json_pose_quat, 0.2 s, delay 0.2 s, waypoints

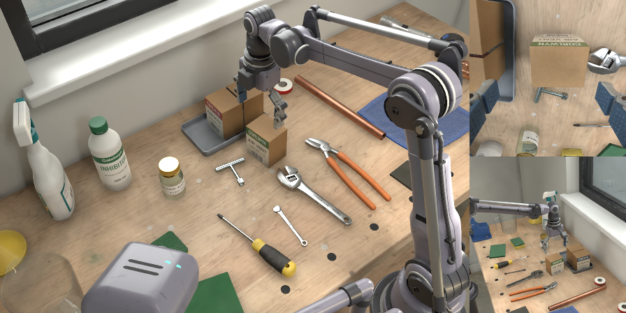R 499 -19 1009, 1 0 -100, -99 -11 -1, 106. Camera -151 469 1768, 57 -36 -74, -58 -82 -4
{"arm": {"position": [0.499, -0.019, 1.009], "rotation": [0.003, -0.746, 0.666, -0.001], "gripper": 0.106}}

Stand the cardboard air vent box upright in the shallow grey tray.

{"arm": {"position": [0.486, -0.027, 1.003], "rotation": [-0.001, -0.748, 0.664, 0.000]}}
